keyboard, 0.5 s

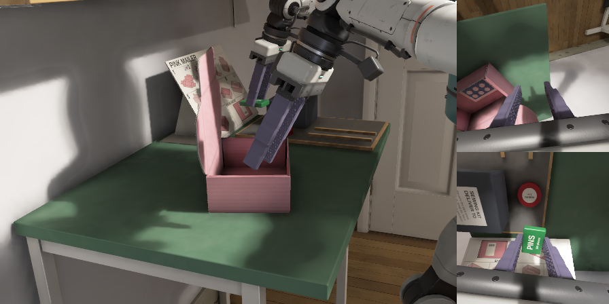R 60 295 1255, -29 94 17, -53 -2 -85, 44. L 38 255 697, -46 89 4, -41 -18 -89, 50. Camera 1200, -2 33 94, 100 5 0

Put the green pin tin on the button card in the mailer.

R> d2 r21 s92 q13 x10
